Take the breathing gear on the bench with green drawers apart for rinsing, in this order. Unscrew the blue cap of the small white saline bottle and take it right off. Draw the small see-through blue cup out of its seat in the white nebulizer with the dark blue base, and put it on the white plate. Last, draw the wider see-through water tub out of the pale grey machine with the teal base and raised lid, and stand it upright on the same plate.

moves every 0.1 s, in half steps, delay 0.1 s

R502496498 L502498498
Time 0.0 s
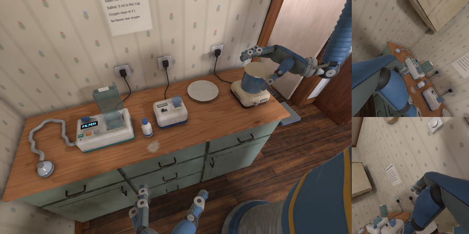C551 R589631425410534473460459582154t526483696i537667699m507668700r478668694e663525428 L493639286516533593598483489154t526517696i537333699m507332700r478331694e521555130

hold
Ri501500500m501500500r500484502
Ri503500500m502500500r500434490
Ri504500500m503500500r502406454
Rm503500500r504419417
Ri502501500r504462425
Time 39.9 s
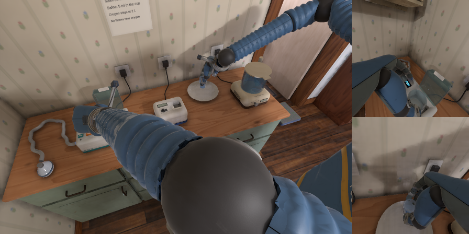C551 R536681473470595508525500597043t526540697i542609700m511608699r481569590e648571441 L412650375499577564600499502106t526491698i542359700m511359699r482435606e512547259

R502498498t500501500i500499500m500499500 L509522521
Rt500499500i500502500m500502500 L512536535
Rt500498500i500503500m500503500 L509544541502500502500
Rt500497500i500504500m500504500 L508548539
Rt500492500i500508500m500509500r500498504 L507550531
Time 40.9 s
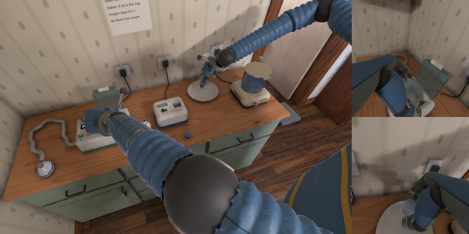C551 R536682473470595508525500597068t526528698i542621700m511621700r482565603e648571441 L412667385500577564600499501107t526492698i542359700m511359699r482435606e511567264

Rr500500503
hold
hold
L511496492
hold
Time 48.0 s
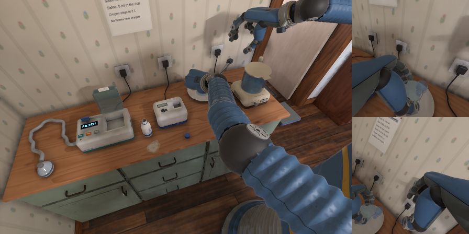C551 R575615459479594528446465577068t526528698i542621700m511622700r482565606e715583433 L533673452532577555587500450080t526478698i542371700m511371700r481432590e536587292

L501530494e519554505
L501516494
hold
hold
hold
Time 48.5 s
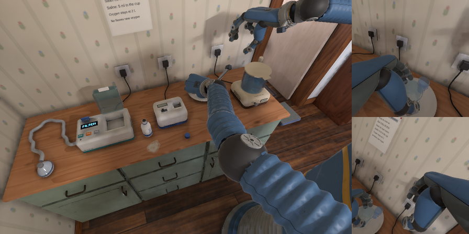C551 R576615459479594528446465577068t526528698i542621700m511622700r482565606e715583433 L532679452532577556587500450080t527478698i542371700m511371700r481432590e537595291

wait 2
Lt500485499i499508500m500507499
Lt500499500i500501500m500501500
L501502494t500501500i500499500m500499500
Lt500502500i500497500m500497500
Lt500503500i500496500m500496500
Lt499507500i500493500m500493500r500501503
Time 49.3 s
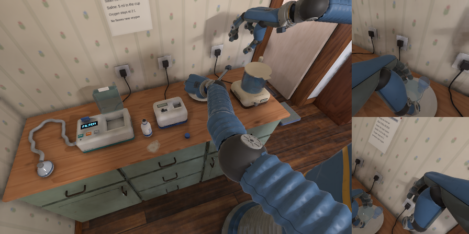C551 R575615459479594528446465577068t526528698i542621700m511622700r482565606e715583433 L532680452531577556587500450086t527481698i542369700m511369700r481432590e537595291

Lt499511500i500491500m500491500r500502508
Lt499508500i500494500r500504510
Lr500503510
Lm500499500r500501508
hold
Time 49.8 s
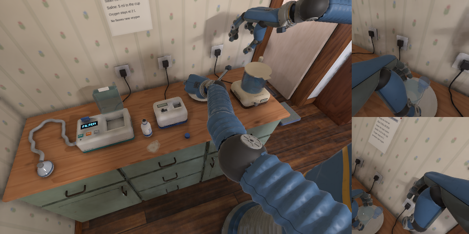C551 R575615459479594528446465577068t526528698i542621700m511622700r482565606e715583433 L532680452531577556587501450104t526491698i542360700m511360700r482436602e537595291

Lr500500503
Lt500499500
Lr500500501
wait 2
L503484493
L503460493
L507430491501502504500
L514402488498506511500
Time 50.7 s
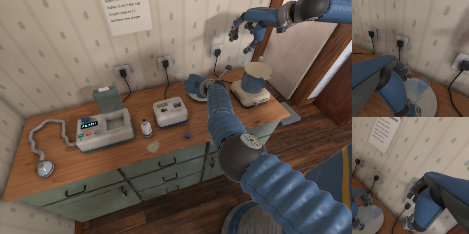C551 R575615459479594528446465577068t526528698i542621700m511622700r482565606e715583433 L532679452531577556587501451104t526490698i542360700m511360700r482436606e536594291

L525396480493510519500
L538408473489516530500
L547428466486520537500e509422507
L553444463482524541500e516432510
L555450463482524541500
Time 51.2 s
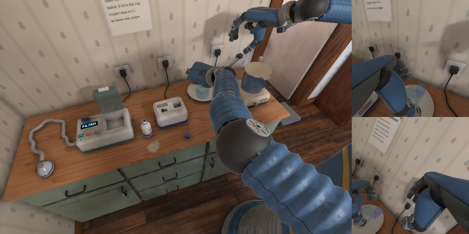C551 R576615459479594528446465577068t526528698i542621700m511622700r482565606e715583433 L536661449523583552583511445104t526490698i542360700m511360700r482436606e533577290

L554452461483524543500e520446509
R501496496 L556454460483524543500e520456509
L557456462482524541500e520464509
L551460465484522537500e518474509
L540468471485518531500e518484511
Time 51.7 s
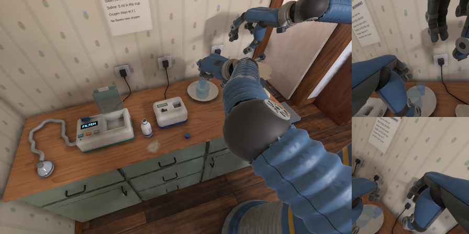C551 R576615459479594528446465577068t526528698i542621700m511622700r482565606e715583433 L546652441503591540567528432104t526490698i542360700m511360700r482436606e535564289

L529478477489514522500e511498508
L516486487
hold
L503496495498502500500
hold
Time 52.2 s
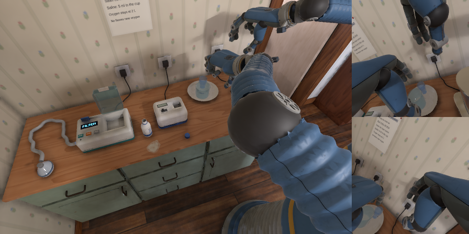C551 R576615459479594528446465577068t526528698i542621700m511622700r482565606e715583433 L551648437492594534556533424104t526490698i542360700m511360700r482436606e536561289

hold
hold
hold
hold
hold
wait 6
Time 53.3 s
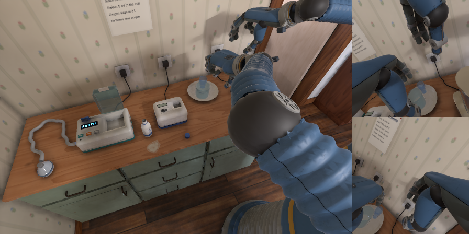C551 R576615459479594528446465577068t526528698i542621700m511622700r482565606e715583433 L551648437492594534556532424104t526490698i542360700m511360700r482436606e536561289

hold
hold
hold
hold
hold
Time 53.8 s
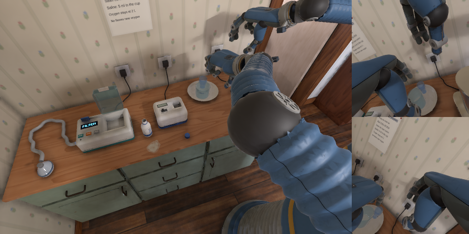C551 R576615459479594528446465577068t526528698i542621700m511622700r482565606e715583433 L551648437492594534556532424104t526490698i542360700m511360700r482436606e536561289

done
